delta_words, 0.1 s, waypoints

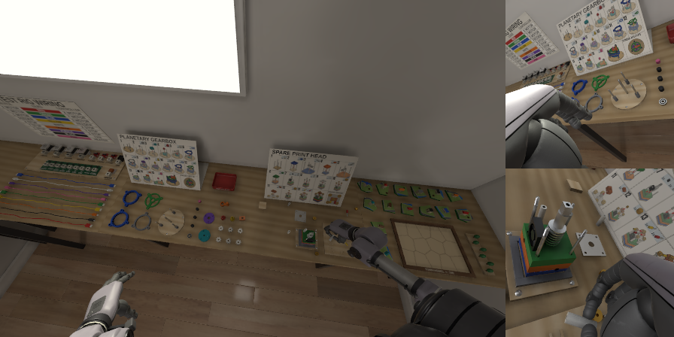R 382 913 186, 5 99 -13, -57 13 81, 0, tips 16 35 108, 21 54 110, 5 44 65, -12 41 57, -27 39 52. L -380 690 -34, 0 100 0, 47 0 -88, 96, tips 15 12 123, 26 -105 124, 5 -106 125, -16 -106 122, -40 -102 103. Base. Head -28 58. Camera 961, 0 85 53, 100 0 0

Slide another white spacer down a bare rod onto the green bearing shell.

R right 2 up 12 near 5 tipaway 2 cw 1 tipright 5t501505498i500496497m500500498r500500500l500500499 L left 1 tipaway 0 B500500500 E502500
